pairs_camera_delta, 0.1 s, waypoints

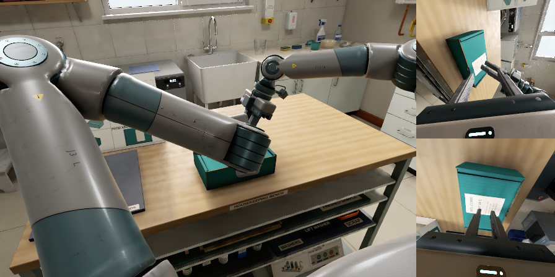R 103 11 812, -36 85 37, 30 49 -82, 27. L 86 12 665, 9 -1 100, -21 -98 1, 70. Base. Camera 539, -5 -86 -51

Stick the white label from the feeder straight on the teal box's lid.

R: position x=+5 y=+24 z=-1 rotation rx=+0.1 ry=+0.1 rz=-0.6 | L: position x=-11 y=-11 z=-24 rotation rx=+0.0 ry=+0.3 rz=-0.2 | base forward=+0 left=+0 turn_left=+0.0
